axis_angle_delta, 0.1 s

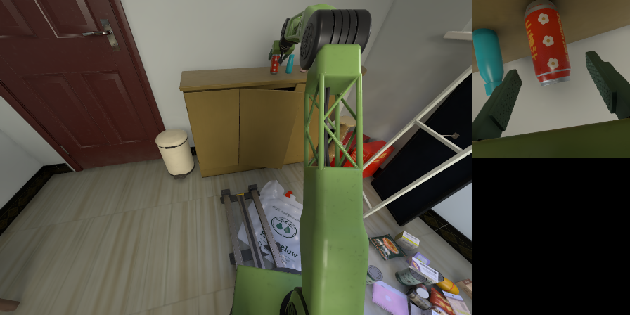R 1194 114 898, 80 15 -58, -19 98 0, 84. Base. Head 8 42. Camera 23 206 1096, 74 10 -67, 14 -99 0

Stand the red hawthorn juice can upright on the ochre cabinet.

position: -3.7 -0.7 1.3; rotation: -0.26 0.96 0.04 0.3; gripper: 8.3
base: 0.0 0.0 0.0
